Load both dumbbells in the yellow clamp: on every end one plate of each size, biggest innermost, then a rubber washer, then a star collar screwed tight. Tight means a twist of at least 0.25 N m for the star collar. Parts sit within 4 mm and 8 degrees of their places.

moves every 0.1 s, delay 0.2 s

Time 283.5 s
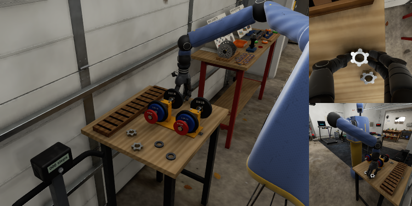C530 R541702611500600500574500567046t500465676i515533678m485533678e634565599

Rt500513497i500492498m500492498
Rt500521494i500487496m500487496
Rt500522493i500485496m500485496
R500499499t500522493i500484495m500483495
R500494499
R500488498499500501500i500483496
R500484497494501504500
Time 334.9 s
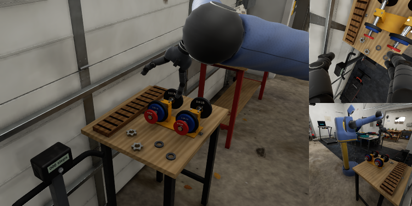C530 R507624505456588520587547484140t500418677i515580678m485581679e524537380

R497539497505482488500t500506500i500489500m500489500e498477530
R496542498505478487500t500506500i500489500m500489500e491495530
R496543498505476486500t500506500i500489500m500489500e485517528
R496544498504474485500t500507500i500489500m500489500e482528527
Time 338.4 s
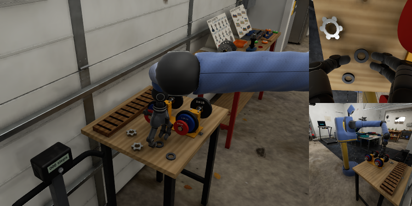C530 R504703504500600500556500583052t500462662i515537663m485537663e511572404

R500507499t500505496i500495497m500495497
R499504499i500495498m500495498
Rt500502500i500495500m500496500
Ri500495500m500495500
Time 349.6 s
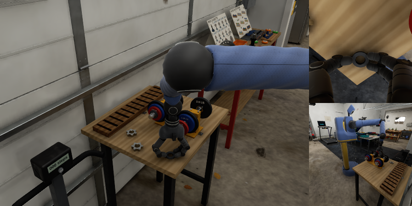C530 R517704484501600501598499519035t500469659i515526660m485527660e516561386

R500484501524494483500e525527440
R500486503525493481500e526536443
R500488503524494481500
R501490503524494480500
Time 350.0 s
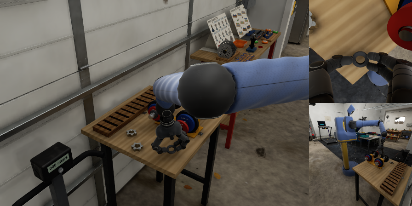C530 R518697486517595525595477523035t500469659i515526660m485527660e523567367

R501491502524494479500
R501493502524495479500
R502494503524496479500
R503494505523496478500
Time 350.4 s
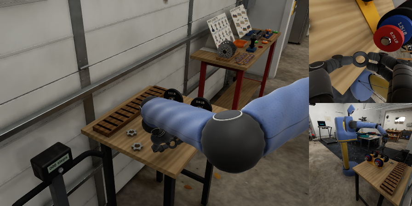C530 R519690488540571558579442517035t500469659i515526660m485527660e537591345

R504494507523496478500
R505494509522497478500
R506493511522498478500
R506493512520499480500
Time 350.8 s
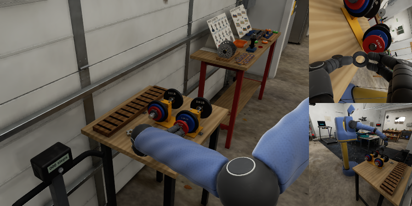C530 R521687491551540576561420501035t500469659i515526660m485527660e543609342

R506495511516499484500
R506497509510500491500
R505500507504500496500
R505500506
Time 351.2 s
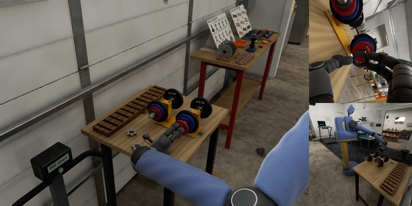C530 R523682496556505583537409480035t500469659i515526660m485527660e551632345

R504501505
R503501503
R501501502
hold
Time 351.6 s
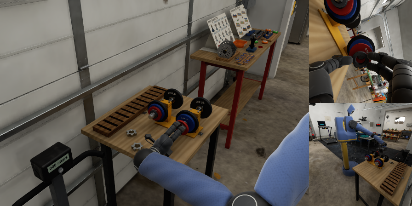C530 R526682499556500583534409477035t500469659i515526660m485527660e552636346

hold
hold
R502500502
R504499505
R505499507e500503502
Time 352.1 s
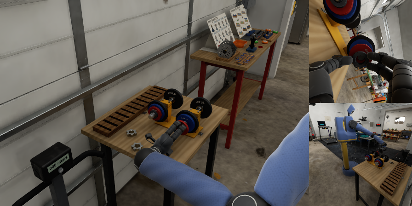C530 R526682500556500583534409477035t500469659i515526660m485527660e552637347

R505500507
R506500507
R505500507
hold
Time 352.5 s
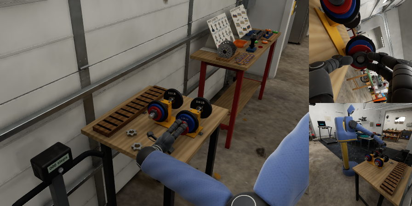C530 R528681503556500583534409477035t500469659i515526660m485527660e552638348

R501501501
hold
hold
R503501504
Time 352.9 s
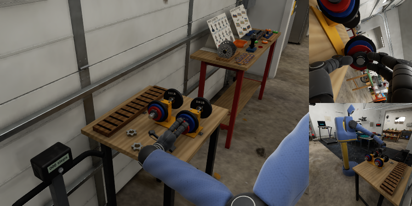C530 R530681505556500583534409477035t500469659i515526660m485527660e552639348

R506501509
R508501511
R507500510
R505500507
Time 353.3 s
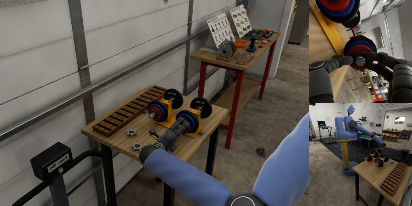C530 R531681508556500583534409477035t500469659i515526660m485527660e552641349

R503501504t500505499i500496499m500496499
R502501502t500502500i500499500m500499500
R502501502t500499500i500501500m500501500
Rt500497500i500502500m500502500
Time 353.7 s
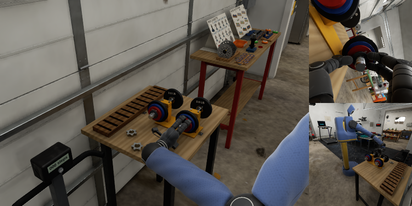C530 R533681510556500583534409477035t500469659i515526660m485527660e553642350

Rt500496500i500504500m500504500
Rt500495501i500505500m500505500
Rt500495502i500509501m500508501
Ri500509501m500508501
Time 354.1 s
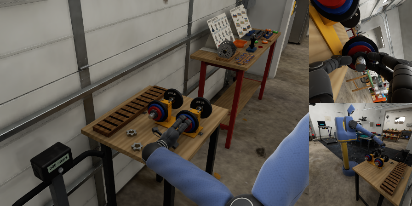C530 R533681511556500583534409477039t500466658i515528659m485529659e553642350

Rt500496503i500508501m500507501
R501501499t500496503i500506501m500505501
R496501492
R490501484i500501500m500501500
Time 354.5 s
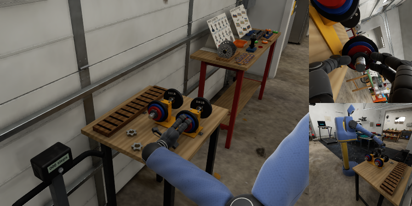C530 R533681510556500583534409477049t500464659i515536660m485536660e553642350

R488498481t500500499i500497500m500498500
R488494482t500503498m500497500
R487485480t500503497i500497500
R485477476
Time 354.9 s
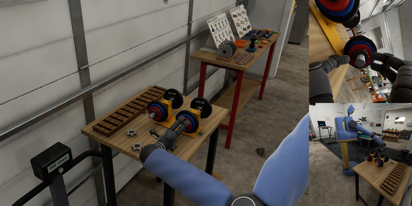C530 R530681505556500583534409477053t500461661i515537660m485537660e552638347

R486476478
R489481482
R494491490
hold
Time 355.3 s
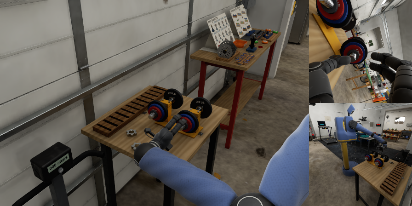C530 R524672497556500583535409477048t500464658i515535660m485535660e553632342

hold
hold
hold
Rt500494506i500506506m500506506
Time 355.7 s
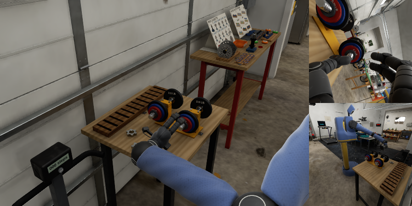C530 R523670495556500583534409477048t500464658i515535660m485535660e553631342

Rt500479516i500523516m500524516
Rt500462519i500543518m500543518
Rt500454511i500546510m500546510
Rt500467503m500530502
Rt500483499i500513499
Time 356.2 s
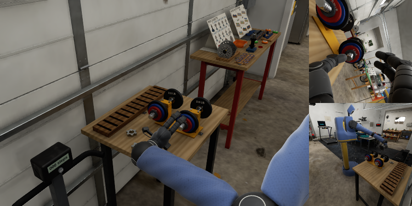C530 R523670495556500583534409477111t500435677i515568679m485569679e553631342

Rt500494499i500504500m500504500
hold
R499500500t500503499i500495500m500495500
R492500503497500501500t500511500i500488500m500488500
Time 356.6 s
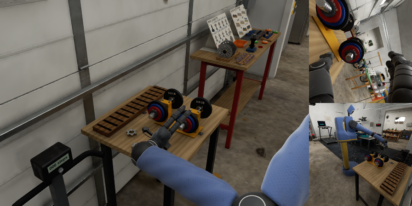C530 R523670495556500583534409477152t500409677i515590678m485590678e553631342

R483500508493500502500t500511500i500489500
R471501515485499503500t500510499i500490499m500490499
R463503521479499504500t500508499i500489499m500489499e460457526
R459503522475498506500t500506500i500489500m500489500
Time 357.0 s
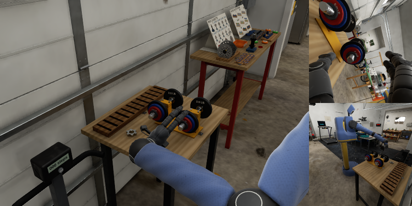C530 R518670498556507583536408483136t500420677i515579679m485579678e546626346

R461504522472497507500t500506500i500488500m500488500
R464504520471496508500t500506500i500487500m500488500
R466502519471495509500t500507500i500488500m500488500
R467502518472494509500t500508500i500488500m500488500
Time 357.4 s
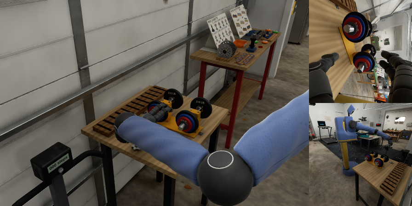C530 R502672508552540576543411517114t500428677i515565678m485565678e529603361

R468503519472493509500t500509500i500488500m500488500
R469504519473492510500t500509500i500488500m500488500
R471504518473491511500t500509500i500489500m500488500e476447562
R473506516473491511500t500510500i500495500m500495500
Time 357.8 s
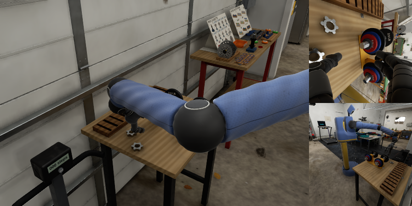C530 R490674515541569560549428549093t500436677i515552678m485552678e520587375

R476510516474491512500t500510500i500496500m500495500
R480519514474490513500t500511500
R483526512475490514500t500501500i500499500m500499500
R486531511478491513500t500503500i500495500m500496500
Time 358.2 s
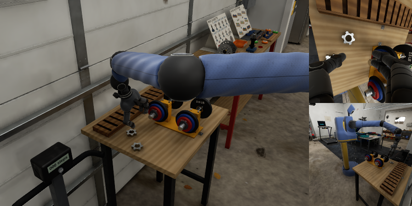C530 R477678523520593530550464579070t500450677i515542678m485542678e511566407

R488531510482493511500t500503500i500499500m500499500
R492526506488495508500t500505500
R496518502494497505500t500505500m500501500
R499510499t500502500i500498500m500498500
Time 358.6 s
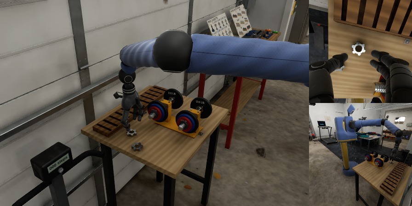C530 R471691527503600503543496590062t500454677i515539678m485539678e509564431

R500505498t500502500i500501500m500501500
hold
Ri500501500m500501500
hold
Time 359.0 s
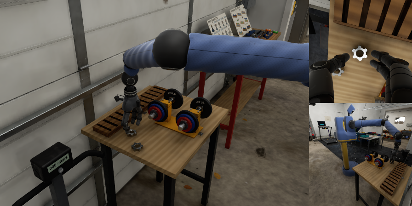C530 R470694527500600500541500591059t500458677i515539678m485539678e509565433

hold
hold
R500510498500496500500e500505514
R499519498500492500500e500511516
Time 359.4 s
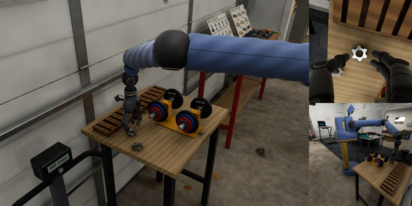C530 R470694527500600500541500591059t500458677i515540678m485540678e509565433

R499521499500492499500e499515513
R499516499500495500500t500505500i500496500m500496500
R499508499i500495500m500495500
R500505499t500505500i500495500m500495500
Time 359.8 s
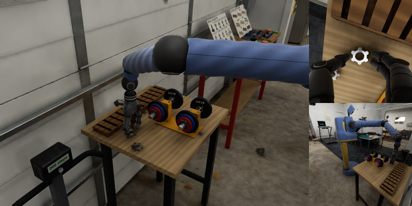C530 R469701527500600500532500595058t500459677i515540678m485539678e509570434

R499502498t500506500i500495500m500495500
Rt500506500i500495500m500495500
Rt500502500i500495500m500495500
Ri500499500m500495500
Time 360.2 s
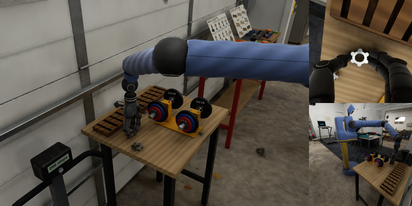C530 R470702527500600500532500595047t500465677i515534678m485535678e509571434

Rt500509498i500495499m500495499
Rt500518495i500489497m500489497
Rt500524492i500484496m500484496
Ri500483495
R500500498t500522493i500482495m500483495
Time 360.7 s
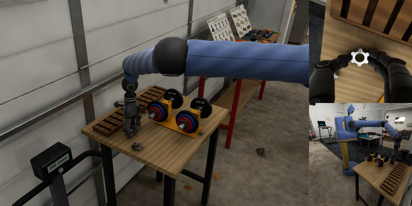C530 R470702527500600500532500595043t500467677i515533678m485533678e509571434

R500495498t500521493
R500490498501499499500
R501485497505494496500
R501484495511489492500
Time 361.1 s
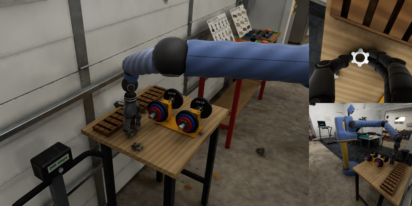C530 R470701527500600500532500595041t500469676i515532678m485532678e509570433

R502485492516483486500
R503487491520479481500
R504490491521477477500
R505493491521478475500
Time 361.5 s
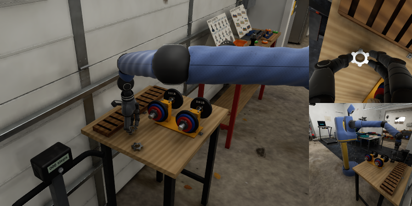C530 R471695526510599514517485597041t500469676i515532678m485532678e509574420

R507495492519479473500
R508495492518480471500e515555469
R509495492517482470500e516553476
R509494490516484468500
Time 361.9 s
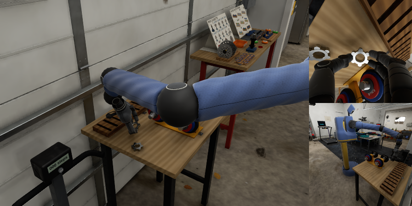C530 R474691524532583546477460589041t500469676i515532678m485532678e513595399

R510494491515486467500
R511495491515488465500
R512494492514490464500e516545500
R513493492513493464500e514538503
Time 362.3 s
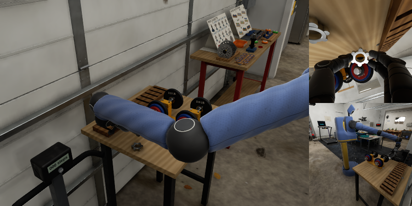C530 R479687521549548572436464568041t500469676i515532678m485532678e522622389

R514493492512496467500e513533503
R514494494510498472500e513530502
R512496500506499482500e511524501
R509498506503500491500
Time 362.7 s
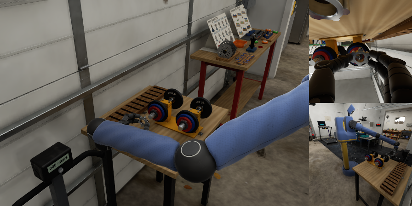C530 R484683519555514582419487557041t500469676i515532678m485532678e526632389

R505500506
R502501502
R501501500501500500500
hold
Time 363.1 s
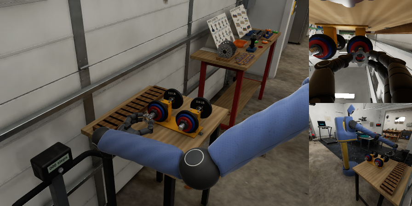C530 R488682520556501583417498556041t500469676i515532678m485532678e529638389

hold
hold
R502501501
R504500503
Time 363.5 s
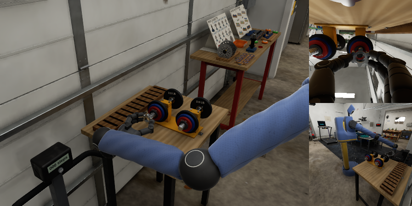C530 R488682521556500583417497556041t500469676i515532678m485532678e529639389

R505500505
R504500504
hold
R501501500
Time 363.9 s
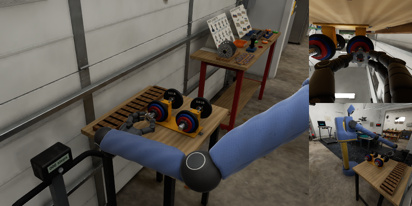C530 R490682523556500583417497556041t500469676i515532678m485532678e531641389

hold
hold
R501501500506501509500
R501500500513501519500
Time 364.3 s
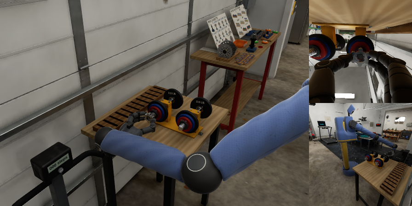C530 R490682523556500583417497556041t500469676i515532678m485532678e531642389

R501500500520500531500
R501500500526500539500
R501500499528500543500
R500500499528500543500
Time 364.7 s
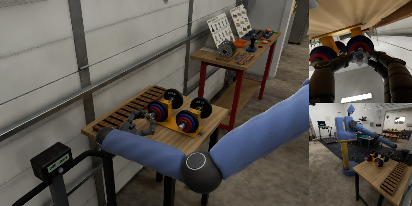C530 R490681523556500583427452549041t500469676i515532678m485532677e530638386

R500500498528500543500
R499500497527500542500
R499501497522500534500
R499501496516500524500
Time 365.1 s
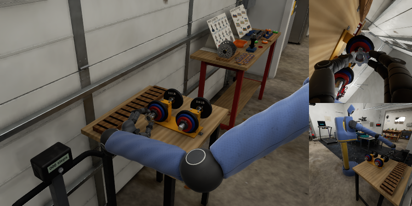C530 R490681523556500583466409523041t500468676i515532678m485532677e529633383

R498501496509500513500
hold
hold
R499498498t500516496i500487497m500487497e499496498
